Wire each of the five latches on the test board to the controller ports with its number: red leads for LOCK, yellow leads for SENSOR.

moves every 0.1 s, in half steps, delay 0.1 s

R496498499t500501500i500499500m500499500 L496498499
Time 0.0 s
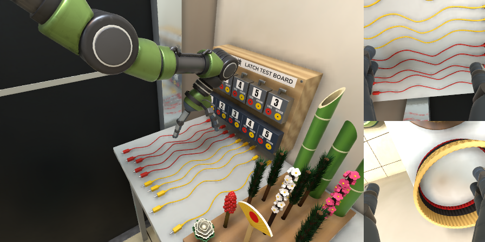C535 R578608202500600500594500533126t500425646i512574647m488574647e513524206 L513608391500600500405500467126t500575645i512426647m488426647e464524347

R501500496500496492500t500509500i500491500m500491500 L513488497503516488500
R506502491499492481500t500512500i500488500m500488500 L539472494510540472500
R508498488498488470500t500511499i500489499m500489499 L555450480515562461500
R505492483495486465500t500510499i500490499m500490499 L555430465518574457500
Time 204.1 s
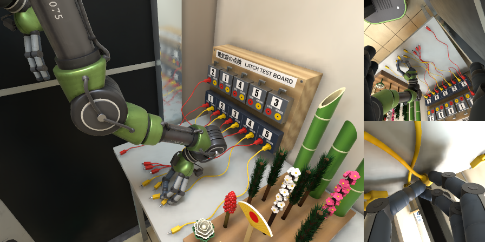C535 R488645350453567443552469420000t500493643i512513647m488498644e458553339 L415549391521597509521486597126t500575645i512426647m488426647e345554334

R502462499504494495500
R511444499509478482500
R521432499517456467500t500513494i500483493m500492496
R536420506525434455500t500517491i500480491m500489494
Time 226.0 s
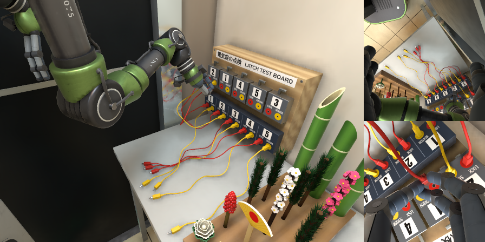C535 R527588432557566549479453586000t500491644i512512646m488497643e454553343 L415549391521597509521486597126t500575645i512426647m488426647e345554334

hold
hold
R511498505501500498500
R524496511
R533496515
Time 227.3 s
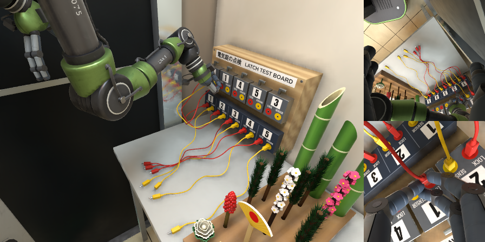C535 R535588437558565550479453586000t500491644i512512646m488497643e458552349 L415549391521597509521486597126t500575645i512426647m488426647e345554334

R516500509
R523500513t500514494i500480490m500493496
R527500516t500518491i500478489m500491494
R523500513t500521489i500476488m500488493
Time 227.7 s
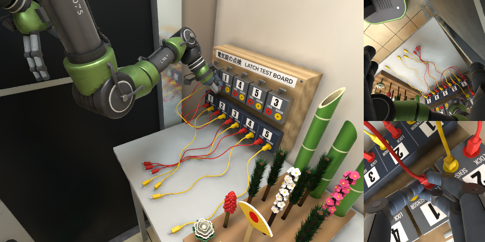C535 R537588438557565550479454586000t500491644i512511645m488497643e459552351 L415549391521597509521486597126t500575645i512426647m488426647e345554334

R518500509t500526483i500477489m500487491
Rt500529481i500474488m500485490
Rt500530480i500473487m500485490
Rm500485490
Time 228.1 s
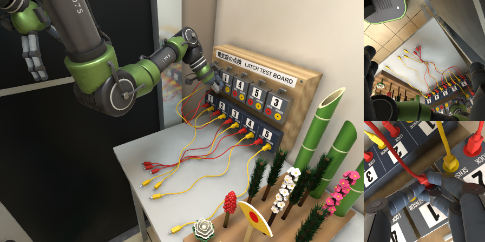C535 R538588438557566549479454586000t500492643i512511645m488494641e460552352 L414548391521597509521486597126t500575645i512426647m488426647e345554334

R514496508i500472486
R503496503
R495494496
R495494496
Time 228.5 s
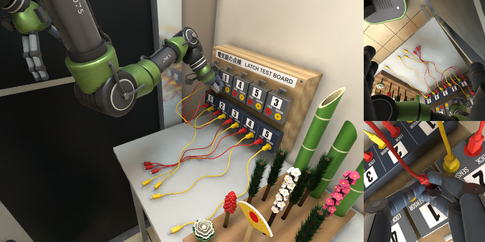C535 R538588438557566549479454586000t500493642i512512645m488494641e460552352 L414548391521597509521486597126t500575645i512426647m488426647e345554334

Rt500522487i500478490m500489493
R498494499t500508496i500492497m500496498
R499494502t500499500i500500499m500501500
Rt500498500i500502500m500502500
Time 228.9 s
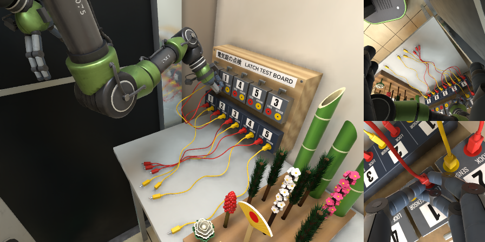C535 R538588438557565550479453586000t500492643i512512646m488495642e459552351 L415549392521597509521486597126t500575645i512426647m488426647e345554334

R499496502t500498500i500503500m500503500
Rt500497500i500504500m500504500
Rt500496501i500505500m500516503
Rt500495502i500502500m500517504
